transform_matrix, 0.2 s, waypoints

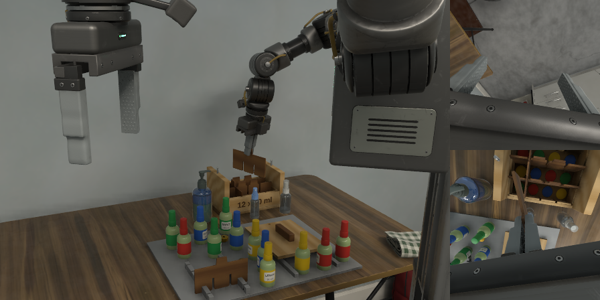R 394 -574 975, 17 -11 -98, -53 -85 0, 3. L 368 445 1300, 0 0 -100, 0 100 0, 110. Base. Camera 127 914 1441, 22 -93 -29, -97 -23 0
right matrix: 0.830 -0.530 0.175 0.394 -0.519 -0.848 -0.107 -0.574 0.205 -0.002 -0.979 0.975; gripper: 0.003
left matrix: -1.000 0.000 0.000 0.368 0.000 1.000 0.000 0.445 0.000 0.000 -1.000 1.300; gripper: 0.110
base: 0.000 0.000 0.000

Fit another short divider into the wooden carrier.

right matrix: 0.727 -0.669 0.154 0.390 -0.653 -0.743 -0.144 -0.630 0.211 0.004 -0.977 0.976; gripper: 0.000
